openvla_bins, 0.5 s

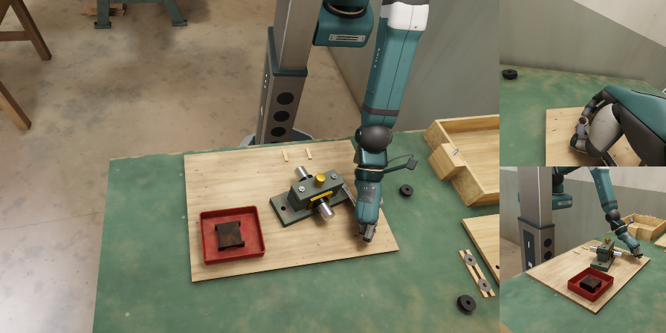R 299 161 768, 28 75 61, -48 65 -59, 8, tips 17 31 106, 18 63 108, 6 45 63. Base. Camera 725, 7 -57 -82

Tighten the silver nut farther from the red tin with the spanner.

140 122 132 133 101 120 5 128 129 128 128 127 128 128 128 130 128 128 128
